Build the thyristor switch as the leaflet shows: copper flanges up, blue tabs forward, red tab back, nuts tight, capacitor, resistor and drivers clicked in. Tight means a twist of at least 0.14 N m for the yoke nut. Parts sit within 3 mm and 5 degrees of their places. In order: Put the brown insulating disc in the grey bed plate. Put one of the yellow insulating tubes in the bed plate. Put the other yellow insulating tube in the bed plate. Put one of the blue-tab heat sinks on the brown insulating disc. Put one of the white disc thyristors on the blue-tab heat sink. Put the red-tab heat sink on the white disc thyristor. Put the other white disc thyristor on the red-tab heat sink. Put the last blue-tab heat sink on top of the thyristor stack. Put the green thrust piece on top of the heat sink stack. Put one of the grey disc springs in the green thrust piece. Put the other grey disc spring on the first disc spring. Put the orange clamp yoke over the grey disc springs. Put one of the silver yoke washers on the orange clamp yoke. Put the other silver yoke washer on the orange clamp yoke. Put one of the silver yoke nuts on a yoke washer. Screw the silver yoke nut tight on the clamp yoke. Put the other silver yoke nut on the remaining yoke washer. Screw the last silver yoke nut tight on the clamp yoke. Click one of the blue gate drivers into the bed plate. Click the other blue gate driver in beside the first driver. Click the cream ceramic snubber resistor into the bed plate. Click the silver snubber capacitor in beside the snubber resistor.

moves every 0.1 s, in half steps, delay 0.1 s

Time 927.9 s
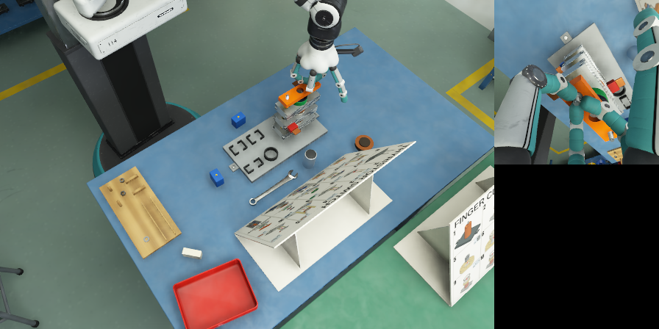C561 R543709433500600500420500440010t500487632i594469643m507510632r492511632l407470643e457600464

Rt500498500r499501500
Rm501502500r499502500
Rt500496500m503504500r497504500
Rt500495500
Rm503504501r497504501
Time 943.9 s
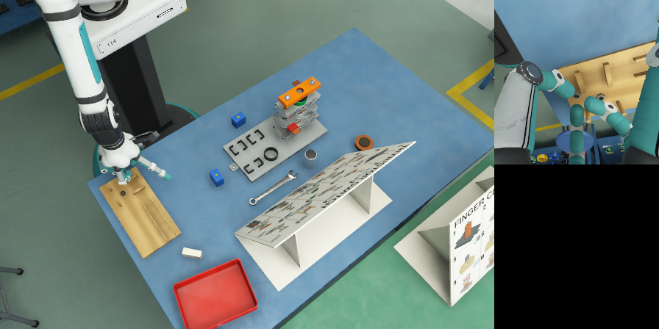C561 R413742382501600501441501420019t500482632i613464629m510514632r490514632l387463629e404591431

R475524493499510502500
R490512497499504502500
R497502500
hold
hold
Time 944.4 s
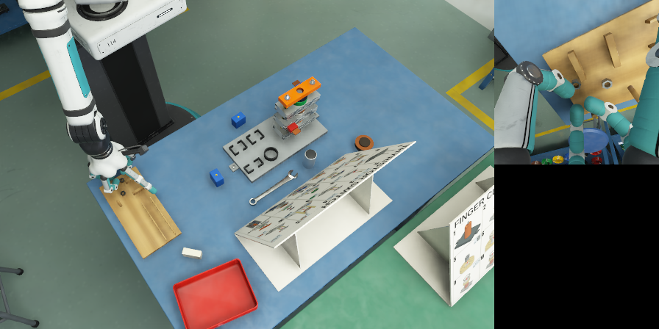C561 R406748380500600500433500426019t500482632i613464629m510514632r490514632l387463629e401594426

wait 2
R500498503
R502500504
hold
R499498502
hold
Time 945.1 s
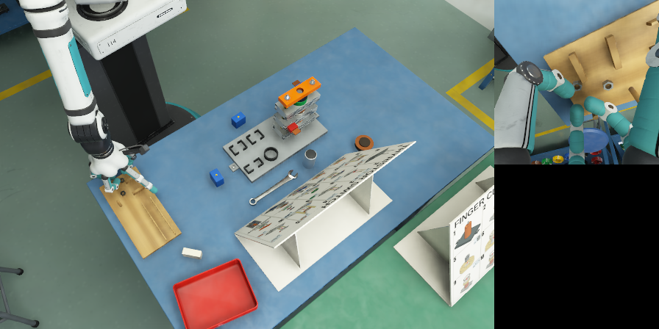C561 R406748380500600500433500426019t500482632i613464629m510514632r490514632l387463629e401594426

R499500502
R499512502
R500524500498502499500
R500526500
R499520502
R499510502
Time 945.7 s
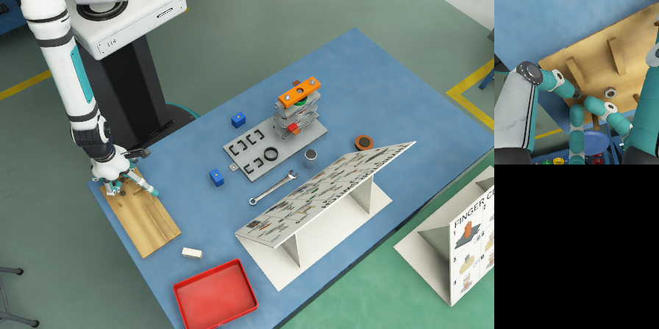C561 R406753380500600500432500427019t500482632i613464629m510514632r490514632l387463629e402598422

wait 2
Rt500501500m499499500r500499500
Rt500504500m497497500r502496500
hold
Rt500504500m497496500r503496500
Rt500504500m497496500r503496500
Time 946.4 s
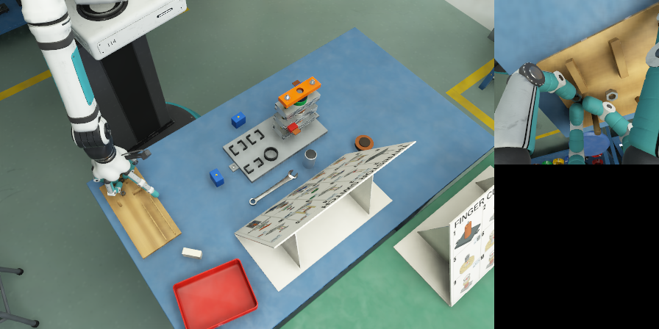C561 R406754380500600500432500427012t500486632i613464629m508511632r492511632l387463629e402598422

Rt500504500m497496500r503496500
Rt500500501m500500499r501500500
Rt500502498i498500502m499498498r502498498l502501502
Rt500503497i494502505m498498497r502497497l506502505
Rr502497497
